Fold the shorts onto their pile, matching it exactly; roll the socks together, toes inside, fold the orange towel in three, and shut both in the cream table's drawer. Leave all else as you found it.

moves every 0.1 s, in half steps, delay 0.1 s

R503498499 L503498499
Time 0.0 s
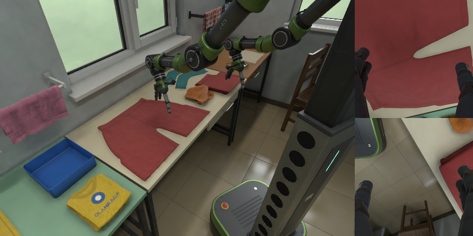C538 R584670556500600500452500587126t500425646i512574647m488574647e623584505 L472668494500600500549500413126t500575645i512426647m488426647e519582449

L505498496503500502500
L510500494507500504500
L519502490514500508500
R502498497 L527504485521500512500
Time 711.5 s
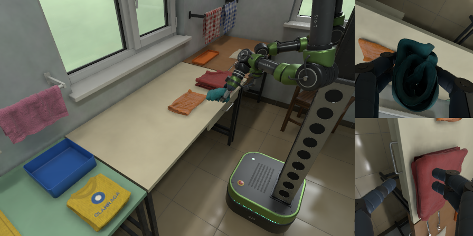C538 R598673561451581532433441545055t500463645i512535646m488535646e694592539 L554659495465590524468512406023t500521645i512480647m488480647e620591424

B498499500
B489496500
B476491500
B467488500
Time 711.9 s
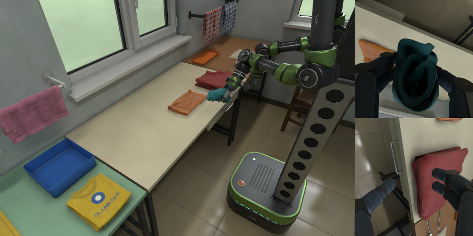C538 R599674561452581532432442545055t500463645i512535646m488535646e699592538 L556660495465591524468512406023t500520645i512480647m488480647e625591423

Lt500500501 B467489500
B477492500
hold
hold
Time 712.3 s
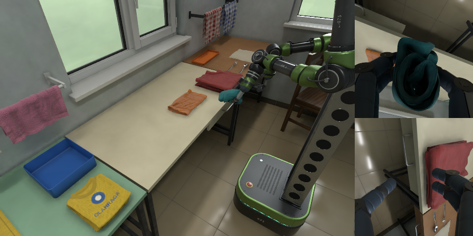C538 R615673557450581532433441545055t500463645i512535646m488535646e710592535 L571658491464590524468512406023t500521646i512480647m488480647e635591420

hold
hold
Lt500499499
hold
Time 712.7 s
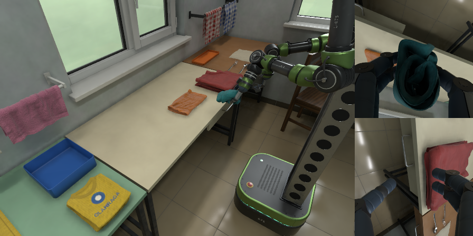C538 R611674558452581532432442545055t500463645i512535646m488535646e709592536 L567660492465591524468512406024t500521646i512480647m488480647e634591421

hold
hold
hold
hold
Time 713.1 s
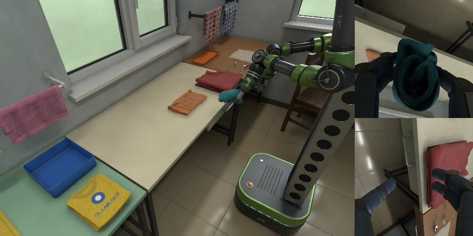C538 R613673557451581532433441545055t500463645i512535646m488535646e709592535 L570659491464590524468512406023t500520645i512480647m488480647e635591421

hold
hold
hold
hold
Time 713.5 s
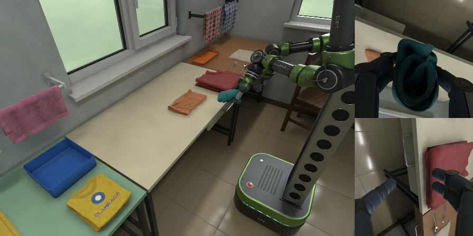C538 R612673558451581532433442545055t500463645i512535646m488535646e709592535 L568659492465591524468512406023t500520645i512480647m488480647e635591421

hold
hold
hold
hold
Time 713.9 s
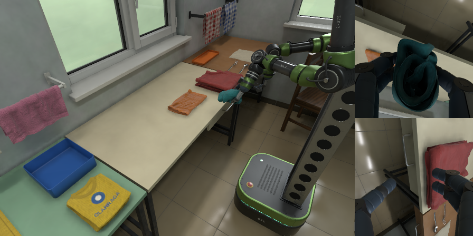C538 R613673557451581532433441545055t500463645i512535646m488535646e709592535 L569659492465590524468512406023t500520645i512480647m488480647e635591421

hold
Lt500501500
R501502498 L503502499
R501510498e500512500 L501510498e500512500
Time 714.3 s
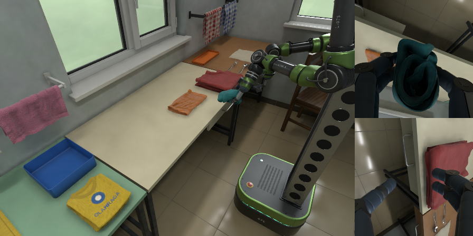C538 R612673557451581532433441545055t500463645i512535646m488535646e709592535 L569659492465590524468512406023t500520645i512480647m488480647e635591421

R500526500e500526500 L500526500e500526500
R502542501e500540500 L500542500t500499500e500540500
R500554500e498546499 L500554500e499546502
R500556500e497548501 L500556500e499548502
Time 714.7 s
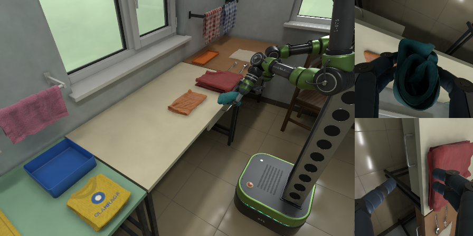C538 R613678557451581532433441545055t500463645i512535646m488535646e709596535 L569663492465590524468512406024t500521645i512480647m488480647e635595421

R500552500e498548499 L501552498e500548500
R500548500e500548500 L503548499e500548500
R501546498e500548500 L503546499t500499500e500548500
R501546498e500548500 L502546501e500548500
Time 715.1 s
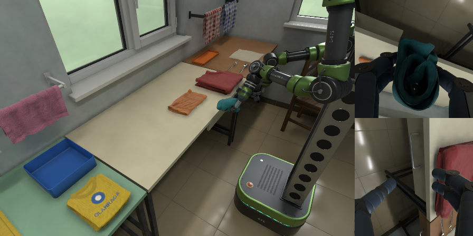C538 R612688558451581532433441545055t500463645i512535646m488535646e709604535 L569673492465590524468512406024t500521645i512480647m488480647e635604421

R500546500e500548500 L500546500e500548500
R502546501e501548498 L500546500e500548500
R502546501e500548500 L500546500e500548500
R501546498e500548500 L501546498e500548500
